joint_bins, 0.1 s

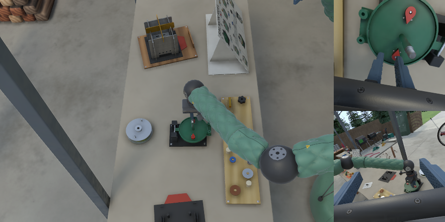R joints 34 26 -8 129 -103 65 -3, 688 -111 560, 44 89 -7, 89 -45 -12, 110. L joints 80 34 -99 74 85 -72 -28, 927 224 91, 0 0 -100, 94 35 0, 22. Torso joints 860. Camera 590 1027 1484, 29 -48 -83, -92 -37 -10

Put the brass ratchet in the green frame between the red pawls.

128 128 128 128 128 128 128 255 130 128 125 133 123 124 113 144 128
